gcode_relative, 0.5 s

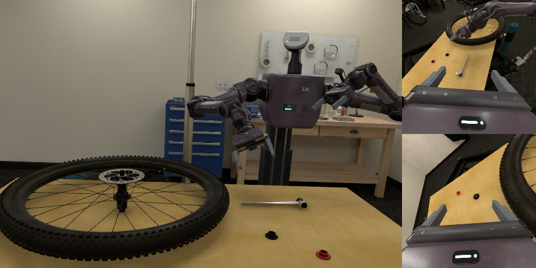R 639 -309 201, 83 13 -55, -15 -88 -45, 110. L 398 22 370, 34 -76 -55, -94 -29 -19, 110. Camera 1668 -571 491, -98 6 -20, 5 100 5

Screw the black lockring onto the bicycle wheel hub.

T1 G91 G1 X65.9 Y30.9 Z-15.2 A-8.8 B-3.1 C2.2 S110.0
T2 G91 G1 X0.4 Y-0.1 Z-0.1
